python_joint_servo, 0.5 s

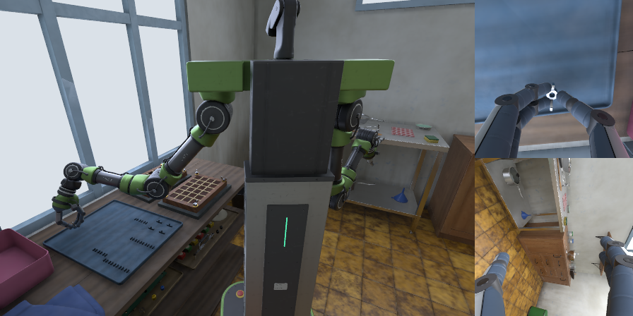R joints 48 2 131 0 -99 0, 432 -607 225, 65 -71 -28, 19 -21 96, 126, tips 0 -75 146, 12 74 147, -12 74 147. L joints 85 34 70 -32 -80 -126, 74 848 50, 0 0 -100, -77 64 0, 6, tips 0 12 146, 12 -12 147, -12 -11 147. Torso joints 538. Base. Camera -767 154 721, 92 -1 -40, -1 -100 -1
right.servo_j([0.836, 0.042, 2.286, 0.003, -1.736, 0.000])
right.gripper.move(0.126)
right.move_thumb(0.000, -0.075, 0.146)
right.move_index(0.012, 0.074, 0.147)
right.move_middle(-0.012, 0.074, 0.147)
left.servo_j([1.487, 0.594, 1.217, -0.567, -1.391, -2.203])
left.gripper.move(0.006)
left.move_thumb(0.000, 0.012, 0.146)
left.move_index(0.012, -0.012, 0.147)
left.move_middle(-0.012, -0.011, 0.147)
torso.move(0.538)
base.move(0.000, 0.000, 0.000)

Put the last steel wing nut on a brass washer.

left.servo_j([1.235, 0.513, 1.522, -0.478, -1.511, -2.454])
left.gripper.move(0.000)
left.move_thumb(0.000, 0.006, 0.144)
left.move_index(0.012, -0.007, 0.146)
left.move_middle(-0.012, -0.006, 0.144)
